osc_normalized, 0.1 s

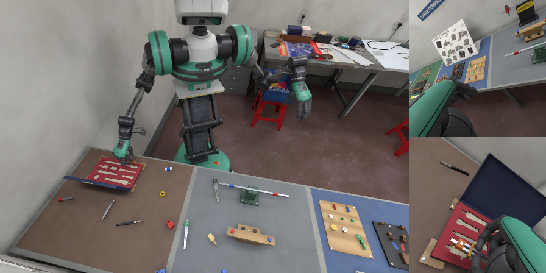R 273 -476 827, 3 3 -100, 80 -60 1, 0, tips 18 35 106, 20 56 108, 6 44 63, -10 42 56, -22 42 51. L 397 358 1086, 1 0 -100, -100 0 -1, 96, tips 15 12 123, 21 -106 124, 4 -106 125, -13 -107 122, -28 -104 102. Base. Camera 922 -274 1659, -63 22 -74, 30 95 2

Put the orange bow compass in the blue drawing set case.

[0.006, 0.001, -0.005, 0.000, 0.000, 0.000, 1.00, 0.000, 0.000, 0.000, 0.000, 0.000, 0.000, 0.000, 0.000, 0.000, 0.000, 0.000, 0.000, 0.000, 0.000, 0.000, 0.000, 0.000, 0.000, 0.000, 0.000, 0.000, -1.00, 0.000, 0.000, 0.000, 0.000, 0.000, 0.000, 0.000, 0.000, 0.000, 0.000, 0.000, 0.000, 0.000, 0.000, 0.000, 0.000, 0.000, 0.000]
